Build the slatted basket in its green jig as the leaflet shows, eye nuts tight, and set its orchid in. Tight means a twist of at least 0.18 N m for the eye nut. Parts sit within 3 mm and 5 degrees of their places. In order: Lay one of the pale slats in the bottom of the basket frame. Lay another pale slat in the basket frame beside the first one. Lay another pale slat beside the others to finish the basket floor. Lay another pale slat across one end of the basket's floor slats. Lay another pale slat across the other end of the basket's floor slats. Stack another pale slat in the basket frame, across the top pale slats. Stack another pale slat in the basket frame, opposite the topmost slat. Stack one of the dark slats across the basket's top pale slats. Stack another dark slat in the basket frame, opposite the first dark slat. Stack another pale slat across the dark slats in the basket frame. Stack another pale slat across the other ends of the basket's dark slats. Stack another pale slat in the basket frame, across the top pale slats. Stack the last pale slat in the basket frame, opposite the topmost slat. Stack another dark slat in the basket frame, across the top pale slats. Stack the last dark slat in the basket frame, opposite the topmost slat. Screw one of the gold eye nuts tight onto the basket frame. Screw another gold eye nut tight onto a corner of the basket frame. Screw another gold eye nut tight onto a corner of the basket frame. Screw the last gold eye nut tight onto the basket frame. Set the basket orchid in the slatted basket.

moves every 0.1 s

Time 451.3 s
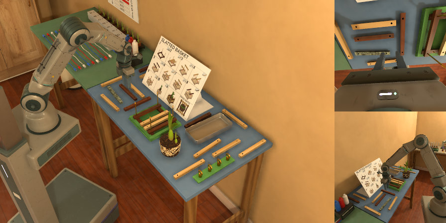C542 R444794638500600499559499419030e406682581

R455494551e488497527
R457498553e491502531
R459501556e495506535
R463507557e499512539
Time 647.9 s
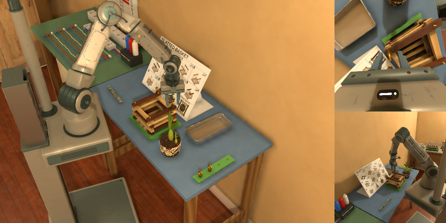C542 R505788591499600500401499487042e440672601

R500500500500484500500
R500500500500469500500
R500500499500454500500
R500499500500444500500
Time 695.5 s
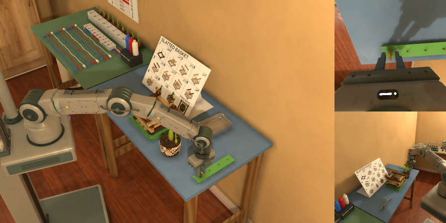C542 R535816504499600501581500559026e455725520

hold
R500499500
R500499500500500500474
hold
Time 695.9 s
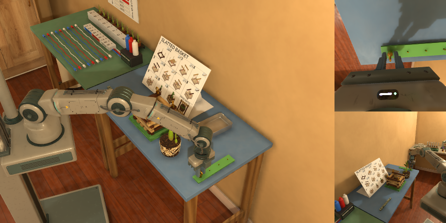C542 R535816504500600501581500559007e455725520

hold
hold
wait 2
R500490500
R499477500
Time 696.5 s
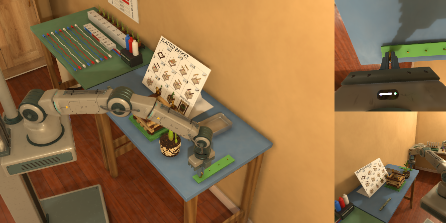C542 R535816504499600501581500559005e455724520

R496459500500499500500
R489449500500498500500
R477446501499496500500
R462451502499494500500
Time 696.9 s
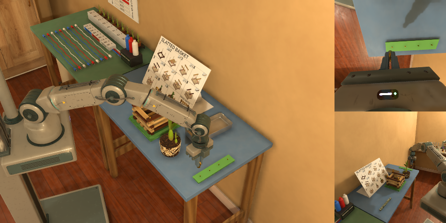C542 R531796504500600501579499561005e450707521

R451461507500492501500e466433509
R444470511500492501500
R442479517500492501500
R441483522500492501500
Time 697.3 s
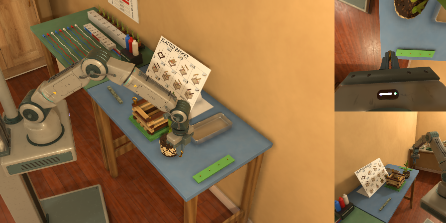C542 R513784507500600500573500569005e435681524

R443486529500492501500
R447488534500492501500
R452490542500492501500
R457490547501492500500
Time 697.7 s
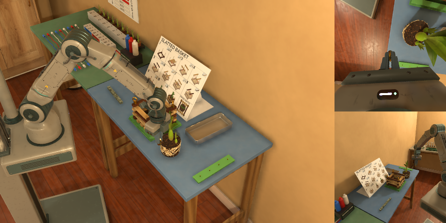C542 R488778521500600500563500577005e419666530

R465491553500492500500
R472491557500492501500
R482493561500492501500
R490495563501492501500e492497524
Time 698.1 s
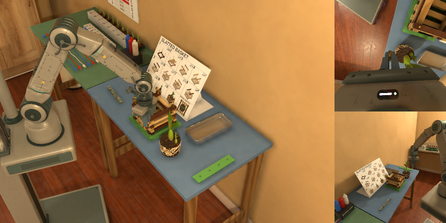C542 R476775541500600500555500583005e409659538

R499500563501493500500
R506506560500494500500
R510514546500496500500
R510521531
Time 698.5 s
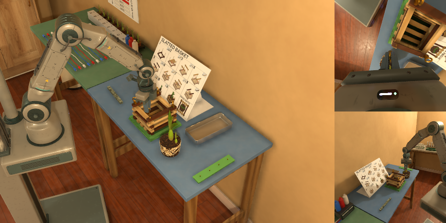C542 R476777567500600499547501588005e412662548

R507521515
R502516505
R500508500
hold
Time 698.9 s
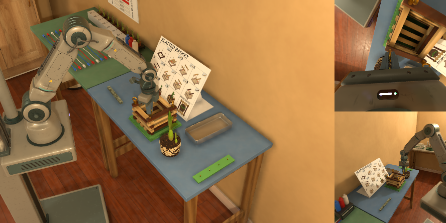C542 R478784571500600500547500588005e417665550

hold
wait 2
R500501500
R500504501
R500506501
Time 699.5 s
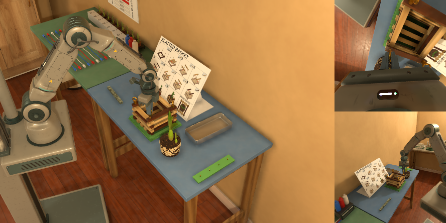C542 R478784571500600500547500588005e417666550

R501506500
R501505500
R500505500
R499505500
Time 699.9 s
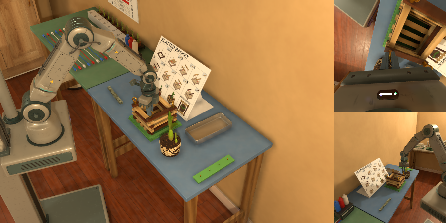C542 R478787571500600500547500588005e419667551

R500504500
R501503500
hold
hold
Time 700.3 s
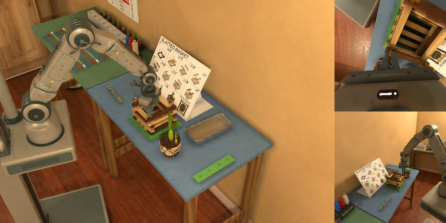C542 R478788571500600500547500588005e420667551

R500501500500515500500
R500501500500532500500
R500501500500548500500
R500501500500556500500
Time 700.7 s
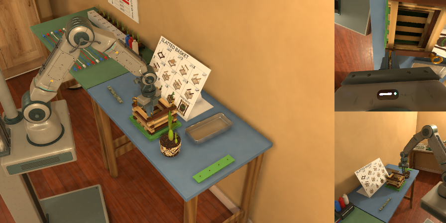C542 R478788571499600501576500565005e419667554

R500501499500560500500e495502522
R500501499500561500500
R500501499500562500500
R499502499500562500500
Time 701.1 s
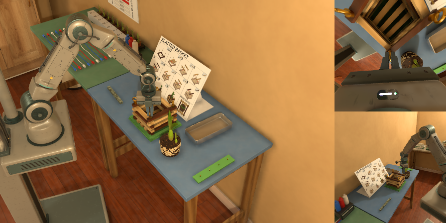C542 R478788571500600501599500486005e416668562

R499502499500562500500
R499502499500562501500
R499502499500562501500
R499502499500561500500e495507523
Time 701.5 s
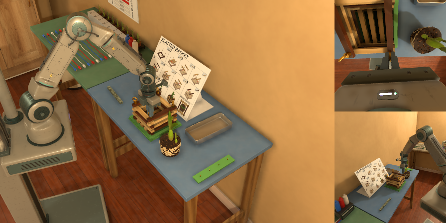C542 R478788571500600501553501415005e414669569

R498502499500561500500
R498502500500562500500
R498502500500562501500
R499502500500561501500
